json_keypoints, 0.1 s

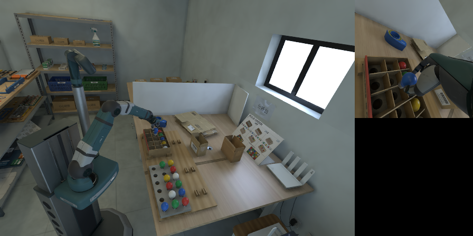R 153 655 923, 0 6 -100, 18 98 6, 25, tips 15 19 125, 15 73 125, 7 45 63. Base. Camera 692 -426 1761, -27 82 -51, 93 37 10
{"arm": {"points": [153.5, 647.5, 1043.2, 149.0, 632.8, 922.1, 157.2, 677.1, 924.8], "thumb": [14.9, 18.6, 124.5], "index": [14.8, 72.7, 125.2], "middle": [6.6, 44.7, 62.7]}, "base": [0.0, 0.0, 0.000]}

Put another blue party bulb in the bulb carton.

{"arm": {"points": [118.9, 688.9, 1041.7, 116.2, 682.8, 921.0, 120.0, 712.3, 923.1], "thumb": [15.8, 27.6, 123.5], "index": [15.7, 64.9, 123.9], "middle": [6.6, 44.8, 62.7]}, "base": [-0.1, 0.0, 0.000]}
